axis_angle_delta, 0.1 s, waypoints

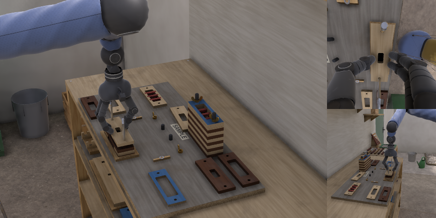R 610 -124 99, -1 1 -100, -100 1 1, 34, tips 0 -28 176, 15 28 178, -15 28 178. Base. Camera 200 -1721 1025, 30 83 -47, 93 -36 -3

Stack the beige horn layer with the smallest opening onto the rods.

position: 0.0 0.0 -1.1; rotation: 0.54 -0.84 -0.10 0.4; gripper: 1.9; thumb: 0.0 2.7 -1.2; index: 0.0 -2.1 -0.7; middle: 0.0 -2.2 -0.8
base: 0.0 0.0 0.0
